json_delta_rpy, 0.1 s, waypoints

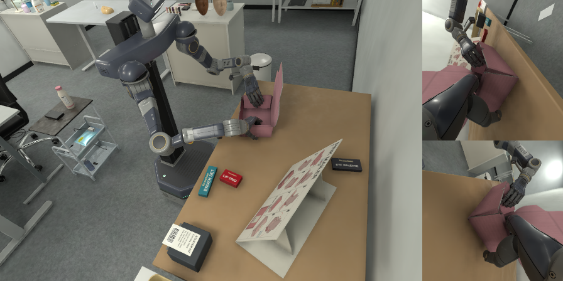R 581 -47 810, 46 29 -84, -39 92 10, 50, tips 15 20 124, 21 88 125, 4 82 126, -13 79 122, -27 96 107. L 501 188 811, 54 5 -84, -25 96 -10, 49, tips 15 -21 124, 21 -87 125, 4 -82 125, -13 -81 121, -27 -81 110. Base. Camera 906 -851 1694, -41 55 -72, 87 48 -13

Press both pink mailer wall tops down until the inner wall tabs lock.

{"right": {"position": {"x": -2.1, "y": 5.2, "z": 9.7}, "rotation": {"roll": -0.7, "pitch": 1.6, "yaw": 0.0}, "grip": 0.46, "thumb": {"thumb_x": -0.2, "thumb_y": -2.4, "thumb_z": -0.1}, "index": {"index_x": 0.0, "index_y": -10.6, "index_z": 0.0}, "middle": {"middle_x": 0.0, "middle_y": -5.2, "middle_z": -1.1}, "ring": {"ring_x": -0.1, "ring_y": -3.9, "ring_z": 0.0}, "little": {"little_x": 0.1, "little_y": -6.8, "little_z": 2.2}}, "left": {"position": {"x": 2.8, "y": -6.1, "z": 11.0}, "rotation": {"roll": -0.7, "pitch": 1.9, "yaw": 0.3}, "grip": 0.46, "thumb": {"thumb_x": 0.1, "thumb_y": 1.4, "thumb_z": 0.2}, "index": {"index_x": 0.0, "index_y": 7.9, "index_z": 1.0}, "middle": {"middle_x": 0.0, "middle_y": 6.0, "middle_z": 0.0}, "ring": {"ring_x": 0.0, "ring_y": 4.8, "ring_z": 0.7}, "little": {"little_x": -0.1, "little_y": 2.3, "little_z": 0.0}}, "base": {"forward": -0.2, "left": 0.0, "turn_left": 0.0}}
